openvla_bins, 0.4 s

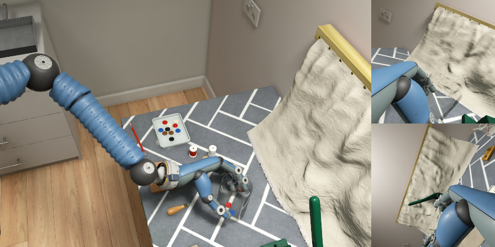R 26 416 670, 7 -81 58, 94 25 23, 154, tips 26 -17 196, 37 167 199, 7 168 200, -22 168 194. L 157 240 1120, 69 71 15, -54 64 -54, 90, tips 27 -11 198, 37 -125 200, 7 -129 199, -22 -125 194. Camera 1094, 2 -64 -77

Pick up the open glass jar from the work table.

128 128 128 128 128 128 255 128 128 128 128 128 128 128 128 128 128 128 128 123 100 114 131 128 133 125 128 128 128 128 128 128 128 128 128 128 128 128
